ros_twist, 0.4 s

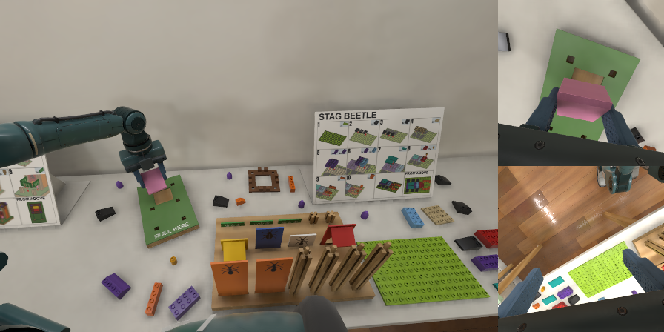R 271 -388 281, 1 1 -100, 0 100 1, 110. L 497 441 99, 0 0 -100, 74 -67 0, 55. Base. Camera 111 22 583, 72 20 -66, 27 -96 0

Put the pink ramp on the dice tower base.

right_twist: {linear: {x: 0.000, y: 0.000, z: 0.000}, angular: {x: 0.00, y: 0.00, z: 0.00}}
right_gripper: {position: 0.110}
left_twist: {linear: {x: 0.015, y: -0.010, z: -0.084}, angular: {x: 0.00, y: 0.01, z: -0.16}}
left_gripper: {position: 0.046}
cmd_vel: {linear: {x: 0.000, y: 0.000}, angular: {z: 0.000}}
